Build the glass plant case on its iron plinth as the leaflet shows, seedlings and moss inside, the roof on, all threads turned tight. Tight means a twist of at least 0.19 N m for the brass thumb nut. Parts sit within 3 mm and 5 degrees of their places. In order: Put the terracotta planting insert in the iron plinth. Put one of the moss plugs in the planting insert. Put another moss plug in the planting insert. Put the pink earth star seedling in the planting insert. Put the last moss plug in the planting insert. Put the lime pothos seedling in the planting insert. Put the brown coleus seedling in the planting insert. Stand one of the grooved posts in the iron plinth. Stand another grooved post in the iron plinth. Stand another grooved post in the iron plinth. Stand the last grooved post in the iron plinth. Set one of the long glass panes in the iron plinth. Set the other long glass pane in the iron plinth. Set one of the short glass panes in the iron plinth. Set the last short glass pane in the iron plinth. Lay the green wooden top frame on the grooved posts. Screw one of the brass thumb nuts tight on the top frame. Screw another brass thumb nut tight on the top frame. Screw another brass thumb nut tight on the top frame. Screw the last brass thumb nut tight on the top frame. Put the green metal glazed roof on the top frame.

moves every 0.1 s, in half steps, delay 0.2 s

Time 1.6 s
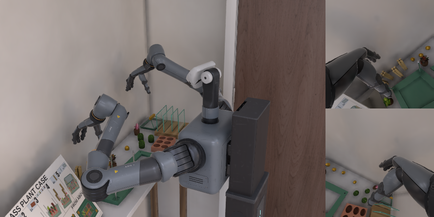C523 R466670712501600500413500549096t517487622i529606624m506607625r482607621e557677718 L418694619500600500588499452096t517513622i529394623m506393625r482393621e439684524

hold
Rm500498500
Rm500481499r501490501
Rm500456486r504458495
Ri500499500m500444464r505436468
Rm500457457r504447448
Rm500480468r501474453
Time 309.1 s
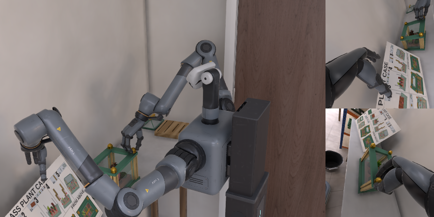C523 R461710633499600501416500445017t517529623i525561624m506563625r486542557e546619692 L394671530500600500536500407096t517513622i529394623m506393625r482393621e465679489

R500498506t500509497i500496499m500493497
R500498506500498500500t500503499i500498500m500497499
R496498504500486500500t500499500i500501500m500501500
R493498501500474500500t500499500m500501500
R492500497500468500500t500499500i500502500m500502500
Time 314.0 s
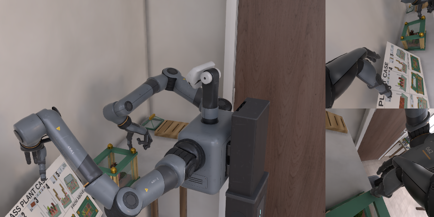C523 R468711639500600500595500531043t522513624i526573625m506573625r487540566e506647687 L393671531500600500536500407096t517513622i529394623m506393625r482393621e465679489

R506498476499464499500t493506499e490492482
R494500478500464500500t492499500e489486475 L502502496
R485502484500464500500t493495500e492478470
R479502492500464500500t495492501e493486477
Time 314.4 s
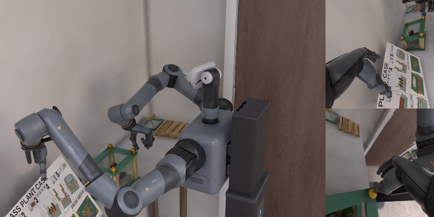C523 R470711637501600500584500554027t519530622i526573625m506573625r487540566e505643684 L394671531500600500536500407096t517513622i529394623m506393625r482393621e465679489

R476502497500466500500t498489502e492496485
R473502503500472503500t500487502e497490487 L497500503
R471502510500478503500t503487502e501482486
R475502517500488500500t506491501e502488493
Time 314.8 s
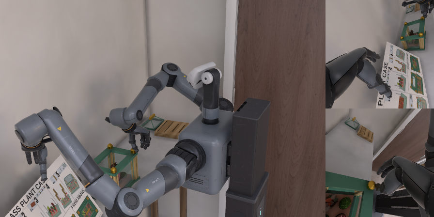C523 R467711635501600500567499575031t511526622i526573625m506573625r487540566e504641679 L394671530500600500536500407096t517513622i529394623m506393625r482393621e465679489

R482502522t508497501 L499500501
R493502525t507502500
R504500523t506505500
R513500518t503507500
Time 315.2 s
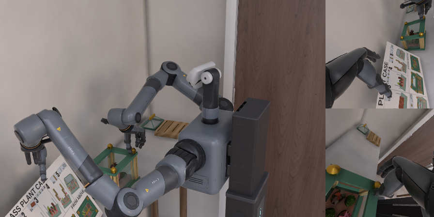C523 R462711638501600500560499580045t515511624i526573625m506573625r487540566e505640680 L393671530500600500537500407096t517513622i529394623m506393625r482393621e465679489

R521500511t501508500
R525500504t498510499
R529500496t496510499
R526500485500498500500t495508499
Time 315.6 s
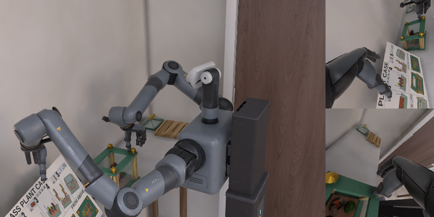C523 R464711642501600500561500579041t524515624i526573625m506573625r487540566e507639683 L393671531500600500536500407096t517513622i529394623m506393625r482393621e465679489

R521500476t490506499
R512500471e493494483
R500502470t490495501e490496480
R486502475t493491501e486502481 L497502497
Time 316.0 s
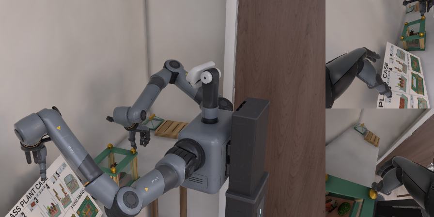C523 R468711640500600500561500579028t521529622i526573625m506573625r487540566e508638682 L394671531500600500536500407096t517513622i529394623m506393625r482393621e465679489

R477502483t495489502e484504482
R475502493t499487502
R472502498t502487502
R474502491t505491501
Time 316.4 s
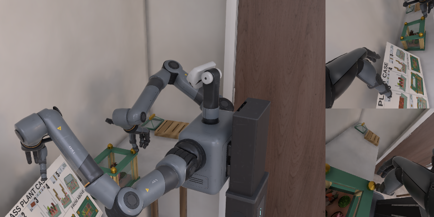C523 R466711636501600500560499580031t510525622i526573625m506573625r487540566e505639679 L394671531500600500536500407096t517513622i529394623m506393625r482393621e465679489

R477500483t507496500
R488498484t505502500
Rt503506500
hold
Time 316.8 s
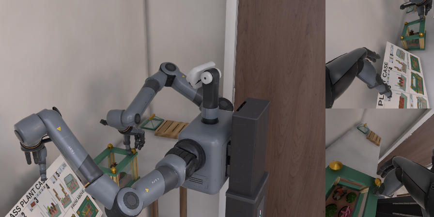C523 R461711633501600500560499580043t515514624i526573625m506573625r487540566e502640675 L393671530500600500536500407096t517513622i529394623m506393625r482393621e465679489

hold
R509498516
R515496529499500501500
R507496529e519492521
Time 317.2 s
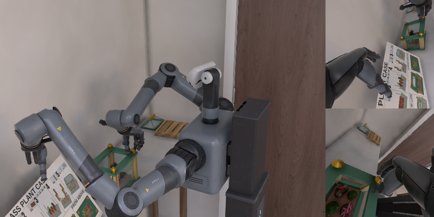C523 R462711634501600500560500580037t517520624i526573625m506573625r487540566e503640677 L394671530500600500536500407096t517513622i529394623m506393625r482393621e465679489

R497498527
R497500527t501508499
R504502526t502510499 L500500503
R514502522t501512499
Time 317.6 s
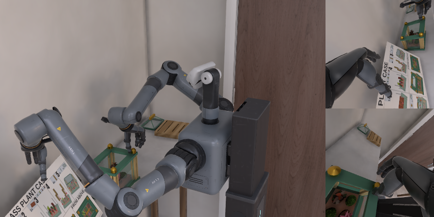C523 R462710639500600499560501580043t516513624i526573625m506573625r487540566e506639680 L394671530500600501536501407096t517513622i529394623m506393625r482393621e465679489

R522502515t500512499
R527502503t498510499
R527500495
R522500486t496502499
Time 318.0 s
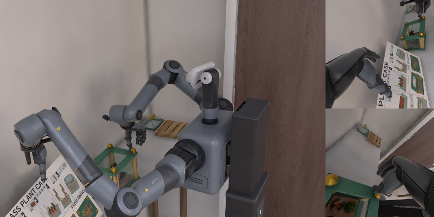C523 R464710643500600499561501579034t520523623i526573625m506573625r487540566e508639684 L393671531500600500536500407096t517513622i529394623m506393625r482393621e465679489

R512500481t499496500
R504500480t500494501
R497500479t500492501
R489500478t499489502e487496479
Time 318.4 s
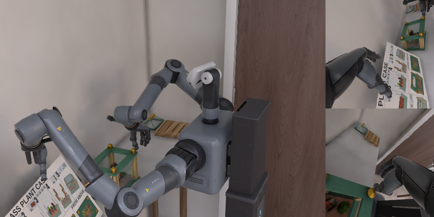C523 R468710640500600500561500580028t517528622i526573625m506573625r487540566e508638683 L394671531500600500536500407096t517513622i529394623m506393625r482393621e465679489

R478500482t499486502 L499502496
R471500491t501483503
R466502501t503481503
R469504514t506482502
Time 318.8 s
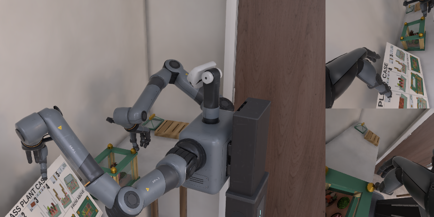C523 R467710636501600500560500580026t513530622i526573625m506573625r487540566e506638679 L394671531500600500536500407096t517513622i529394623m506393625r482393621e465679489

R476506524t509489501
R491504526t506498500
R507500523t501506500 L503496503
R516498515t499509500
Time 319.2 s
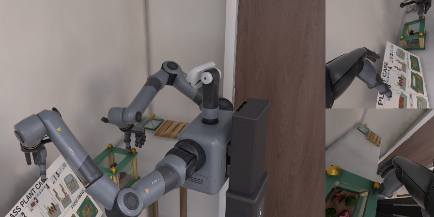C523 R461711639500600499560500580046t518510624i526573625m506573625r487540566e505640681 L393671530500600500537500407096t517513622i529394623m506393625r482393621e465679489

R518500511t497510499
R522502504t496511499
R527500497500500500500t494511499e510488502
R528500486t493508499
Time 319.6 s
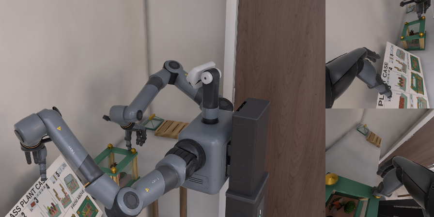C523 R464711643500600499561501579041t521515624i526573625m506573625r487540566e508639684 L393671530500600500536500407096t517513622i529394623m506393625r482393621e465679489

R521500476t491505499
R506500473t495500499
R494500476t497497500
R487500482t500495501
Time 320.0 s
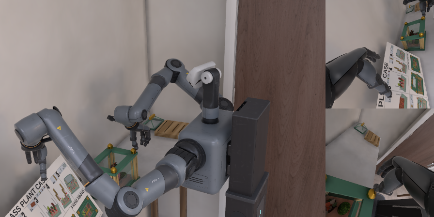C523 R468711639499600500561501579029t514527622i526573625m506573625r487540566e508638682 L394671531500600500536500407096t517513622i529394623m506393625r482393621e465679489

R481500488t502492502
R476500497t503489502
R470502500t505486502
R466506492t507486502
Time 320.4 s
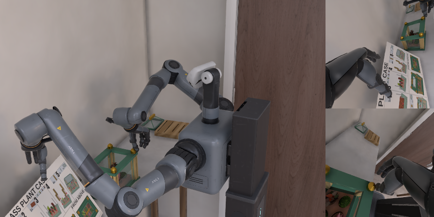C523 R467710636500600499561501580027t511530622i526573625m506573625r487540566e506638680 L394671531500600500536500407096t517513622i529394623m506393625r482393621e465679489

R468508485t509488502
R482508489t507495501
Rt501502500
Rt499505500
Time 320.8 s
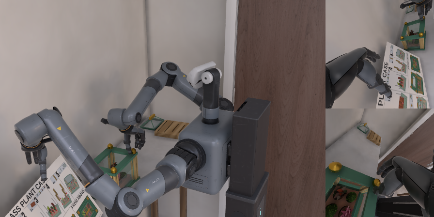C523 R461711634500600499561500580041t517515624i526573625m506573625r487540566e502640676 L393671531500600500536500407096t517513622i529394623m506393625r482393621e465679489

hold
Ri500497500m500497500
Rt500506500i500495500m500495500e502494496
R499500501m500495500
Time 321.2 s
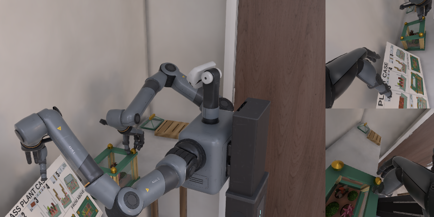C523 R461711634500600499561501579037t517519624i526573625m506573625r487540566e502640676 L394671531500600500536500407096t517513622i529394623m506393625r482393621e465679489

R499500501500502500500t500506500i500495500m500495500
Rt500505500i500495500m500495500
Rt500505500i500495500m500495500
R500500500500502500500t500505500i500495500m500495500
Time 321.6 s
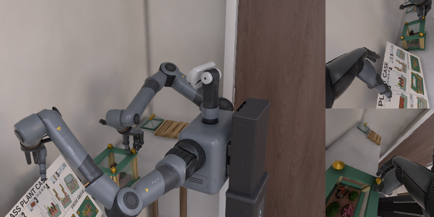C523 R460711634500600499562501579024t517526624i525566625m506566625r487540566e502640676 L394671531500600500536500407096t517513622i529394623m506393625r482393621e465679489

Rt500503500i500495500m500499500
Rt500500499i500495500
R500500500500502500500t500509498i500496499m500495498
Rt502524492i499490496m500488495r500500498
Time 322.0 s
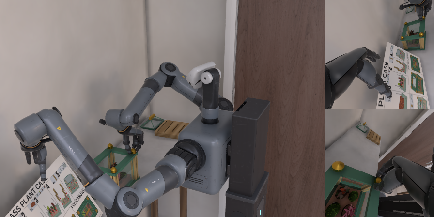C523 R460711634500600499562501578019t517527624i525562625m506564625r487540566e502640676 L394671531500600500536500407096t517513622i529394623m506393625r482393621e465679489

Rt503532488i499487494m500484493r500500497
R500500500500502500500
Ri499487495r500500497
R501500501500506500500t504529489m500484493r500500497
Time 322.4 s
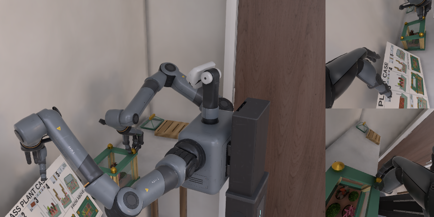C523 R460711634500600500563501578016t517530623i525560624m506563625r487541564e502640676 L393671531500600500536500407096t517513622i529394623m506393625r482393621e465679489

R501500501500532500500
R501500501500558500500r500500497e497502497
R501500501500562500500
R501500501500554500500t505532486i499485494m500482492r500501497
